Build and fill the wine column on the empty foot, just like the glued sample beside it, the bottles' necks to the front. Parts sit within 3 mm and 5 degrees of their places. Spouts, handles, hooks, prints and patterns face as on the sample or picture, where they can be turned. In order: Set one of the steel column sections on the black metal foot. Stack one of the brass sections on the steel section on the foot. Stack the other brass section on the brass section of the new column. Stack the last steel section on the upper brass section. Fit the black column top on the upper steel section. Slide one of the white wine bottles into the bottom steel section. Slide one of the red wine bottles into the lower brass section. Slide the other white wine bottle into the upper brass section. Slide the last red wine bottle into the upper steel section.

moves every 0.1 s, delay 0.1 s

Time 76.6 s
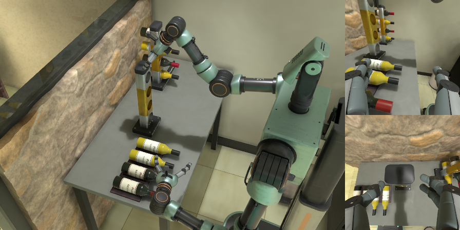C544 R472721565445582517530500595074t500454645i512545646m488545646e554736534 L500791472523519596597499477126t500575645i512426647m488426647e558784379

R537545508503494509500 L509510500
R536548508504494509500 L503503500
R534548508504494509500 L501499500500501500500
R533548508503494510500
R533549508503495510500
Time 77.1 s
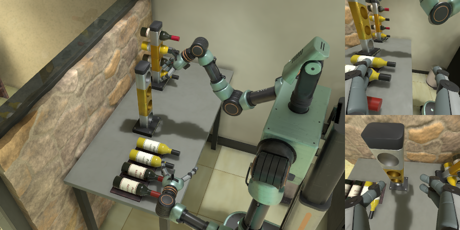C544 R490744569430570516520498598074t500454645i512545646m488545646e580767539 L504795472525519595597499475126t500575645i512426647m488426647e560784379

R533549508503495509500
R534550508503494509500
R534549508503494510500
R532549507503494510500
R532550507504494510500
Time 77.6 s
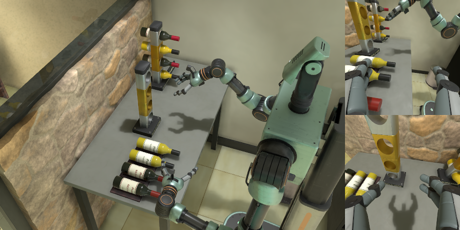C544 R506770573418556512511495599074t500454645i512545646m488545646e624778548 L504795472525519595597499475126t500575645i512426647m488426647e559784379

R529548506504494509500
R524544505503495509500
R517537504502496507500
R510524503502498505500
R504512501501499503500
